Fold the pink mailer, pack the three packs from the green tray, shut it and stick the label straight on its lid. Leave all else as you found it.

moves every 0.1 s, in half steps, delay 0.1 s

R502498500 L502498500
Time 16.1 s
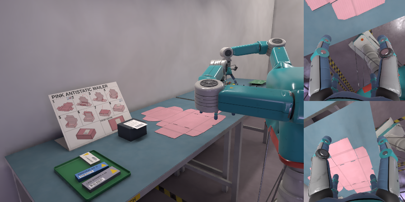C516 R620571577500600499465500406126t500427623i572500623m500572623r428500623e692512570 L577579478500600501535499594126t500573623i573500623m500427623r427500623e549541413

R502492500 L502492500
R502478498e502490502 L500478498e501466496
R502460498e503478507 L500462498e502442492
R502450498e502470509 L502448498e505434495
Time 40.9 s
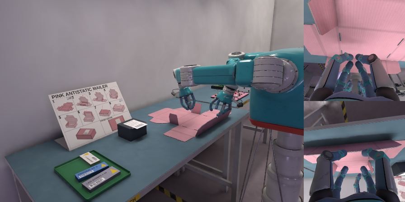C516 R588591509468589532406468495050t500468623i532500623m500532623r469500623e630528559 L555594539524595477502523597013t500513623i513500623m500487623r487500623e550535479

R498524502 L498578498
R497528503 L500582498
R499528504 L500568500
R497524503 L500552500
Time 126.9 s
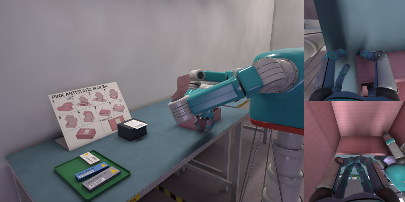C516 R549593521469590470514473405000t500493623i507500623m500507624r493500624e635553558 L569608505496600509400497496039t500526623i526500623m500474623r474500623e530559441

L507408495
Rm500494496 L505430495
L503468497
hold
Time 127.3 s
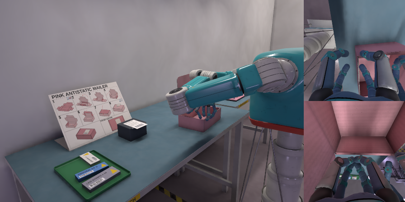C516 R549593521469590470514473405000t500493622i508500623m500507624r493500624e635553558 L570592504496600509400497496039t500526623i526500623m500474623r474500623e529553443

hold
R525496524503500497500m500494497r506500497 L505490489498500498500i499500500m500501500
R554494551508500492500t500497499i502500499m500501498r499500498 L509482477t500496499i494500498m500506498r506500498e490478492
R574494572511500488500t500487501i513500501m500513500r487500500 L515478469499502496500t500498500i499500500m500501500r501500500e485464486
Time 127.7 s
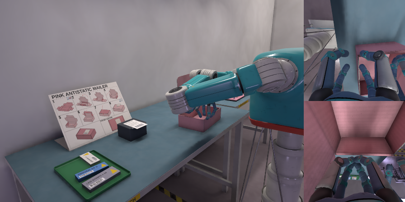C516 R553593525470591472513474404001t500493622i508500623m500507623r493500624e639553563 L571591503497600508400498496038t500526623i526500623m500475623r474500623e528551442

R586494583511498486500t500481501i519500501m500519500r481500500 L516476463497502495500t500496499i494500498m500506498r506500498e485472482
R593494590512498484500t500485501i516500501r483500500 L517474459497502495500t500501501i502500501m500498501r499500501e490484481
R594492592514498483500r490500500 L517472459497504493500
R591492588514498483500i503500500m500504500 L517474461497504493500i503500501
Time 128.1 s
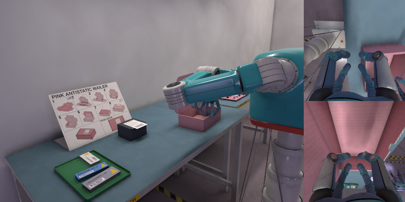C516 R572592544480596480512482402034t500476623i524500624m500523623r477500624e653552577 L574586495501600507400501498033t500524623i523500622m500478622r477500622e525546438

R583494580512500484500r499500500 L514476462497502495500
R569494566509500488500t500501500 L513480468499502496500r499500500
R552496550508498492500m500499500r501500500 L511484478498502498500
R527496526i499500500 L507490487498500498500
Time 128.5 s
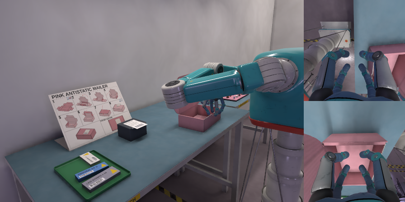C516 R589591561490599488511489401037t500475623i525500624m500525623r475500624e665549585 L577582487505600506400505500036t500525623i525500623m500476623r476500623e524544435

R509496506
Rt500501500i498500499m500499500r501500499
hold
R500502500
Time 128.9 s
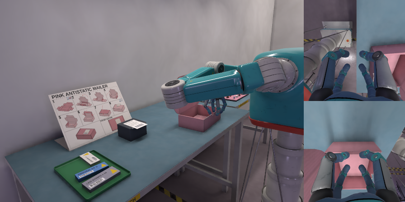C516 R591591563492599489511490401035t500476623i524500623m500524623r476500623e666549585 L577581486505600505400505500036t500525623i525500623m500476623r475500623e524544435

R500526500
R502552500
R504560501
R502550500t500504500i497500500m500496500r503500500
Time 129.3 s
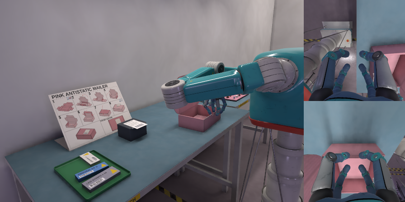C516 R591601563492599489511490401034t500476623i523500623m500524623r476500623e667554584 L577581487505600505400505500036t500525623i525500623m500476623r475500623e524544435

R502528500t500505500i496500500m500495500r504500500 L500498498
Rt500505500i496500500m500495500
Rt500505500i496500500m500495500r504500500
Rt500505500i496500500m500495500r504500500
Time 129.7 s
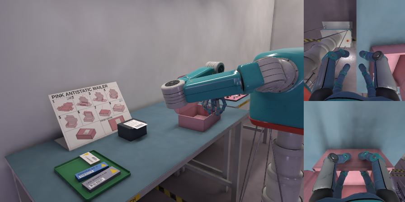C516 R591605563491599489511490401024t500482623i520500623m500519623r480500623e667556584 L577581486505600505400505500036t500525623i525500623m500476623r475500623e524544435

Rt500505500i496500500m500495500r504500500
Rt500505500i496500500m500495500r504500500
Rt500501500i495500500m500494500r504500500
Ri495500500m500499499r505500500
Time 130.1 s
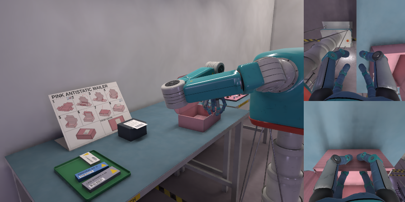C516 R591604563491599489511490401016t500486624i516500623m500516624r483500623e667556584 L577582486505600505400505500036t500525623i525500623m500476623r475500623e524544435

Ri495500500r499500500
Rt500508496i493500496m500490495r508500496
Rt500514493i485500491m500481490r516500491
R500498500500502500500t500517491i479500486m500474485r523500486
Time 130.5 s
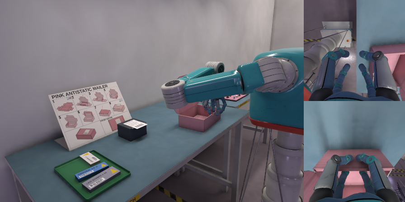C516 R591605563492599489511490401012t500488622i513500623m500513623r486500622e667556584 L577582486505600505400505500036t500525623i525500623m500476623r475500623e524544435

R496498501500512500500
R491496502500522500500m500477486
R489496504500528500500
R489496504500526500500t500511494i484500490m500482490r516500491
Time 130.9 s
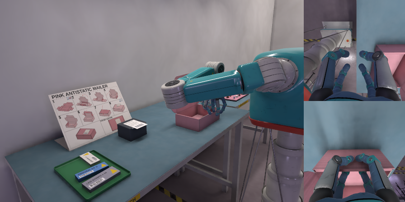C516 R589605564491599490497490401011t500489622i513500623m500513623r486500622e666556583 L577582486505600505400505500036t500525623i525500623m500476623r475500623e524544435

R493496503500516500500t500504498i494500497m500494497r506500497
Rt500499500i501500500m500501500r499500500
Rt500498500i502500500m500502500r498500500
Rt500497500i503500500m500503500r497500500
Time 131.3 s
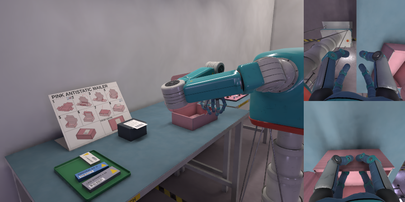C516 R588604564490599491490490401015t500486623i515500623m500515623r484500623e665556582 L577582486505600505400505500036t500525623i525500623m500476623r475500623e524544435

Rt500496500i504500500m500504500r496500500
Rt500492500i508500500m500507500r493500500
Rt500493500r493500500
Rt500496500i504500500m500504500r497500500
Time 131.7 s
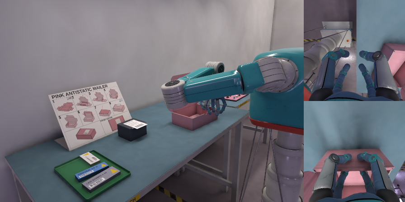C516 R588604564490599491490490401027t500480623i520500623m500520623r479500623e665556582 L577582486505600505400505500036t500525623i525500623m500476623r475500623e524544435

hold
R502494498t500497500i503500500m500503500r498500500
R500472498
R500448500
R500432500
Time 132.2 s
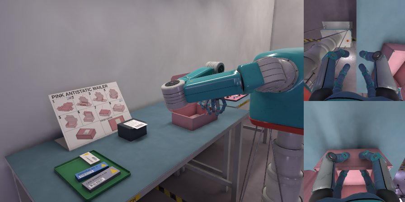C516 R588599565490599491490490401035t500476623i524500623m500524623r476500623e665554583 L577582486505600505400505500036t500525623i525500623m500476623r475500623e524544435

R505430495
R522444482
R549462466502496500500e529484519
R582474444502494498500e549496521
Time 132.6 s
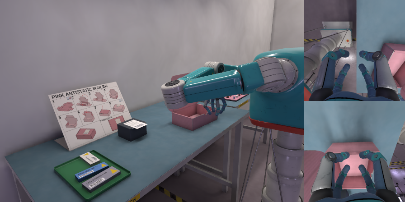C516 R593588561490599492491491401035t500476623i525500623m500524623r475500623e667549586 L577582486505600505400506500036t500525623i525500623m500476623r475500623e524544435

R608478428501492496500
R622480418501490496500e561492522
R623482417502490498500e554478522
R606486429500492498500
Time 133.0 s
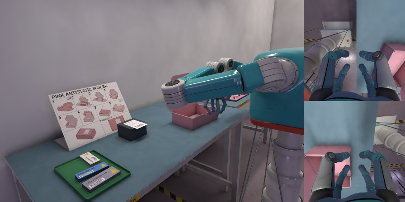C516 R618584545491599493498493400036t500476623i525500623m500524623r475500623e680547591 L577582486505600505400505500036t500525623i525500623m500476623r475500623e524545435

R582490444501494496500
R544494469
hold
R500498498
